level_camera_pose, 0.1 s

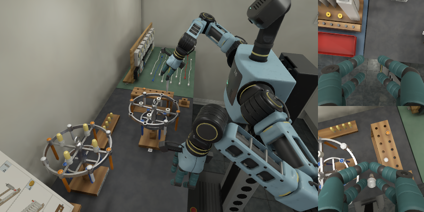R 58 513 931, -39 90 18, 41 0 91, 0, tips 19 -10 128, 19 4 127, -19 16 130, -19 -14 130. L 82 502 317, -20 98 2, 7 -1 100, 23, tips 18 19 131, 19 -19 131, -19 -19 131, -19 20 131. Base. Camera 854, 3 61 79, 100 -4 0
R515628483461590518541500591000t500500500i500500500m500500500r500500500 L521626329480598502507499600023t500500500i500500500m500500500r500500500 B500500500

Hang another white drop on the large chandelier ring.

R525624468462591518541500591000t500501500i500499499m500489496r500511496
